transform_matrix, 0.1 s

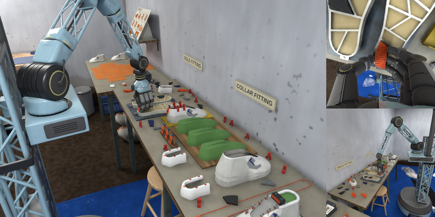R 566 337 57, 0 0 -100, 21 -98 0, 31, tips 0 -28 175, 30 26 178, 0 26 177, -30 26 177. Base. Camera 66 -983 717, 39 81 -44, 89 -45 -3
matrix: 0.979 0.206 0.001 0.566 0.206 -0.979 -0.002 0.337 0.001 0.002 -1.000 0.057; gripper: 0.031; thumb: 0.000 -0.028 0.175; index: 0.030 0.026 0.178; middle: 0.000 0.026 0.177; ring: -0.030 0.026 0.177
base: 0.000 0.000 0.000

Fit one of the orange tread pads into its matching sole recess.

matrix: 0.979 0.205 0.001 0.566 0.205 -0.979 -0.002 0.337 0.001 0.002 -1.000 0.056; gripper: 0.028; thumb: 0.000 -0.027 0.175; index: 0.030 0.025 0.178; middle: 0.000 0.025 0.177; ring: -0.030 0.025 0.177
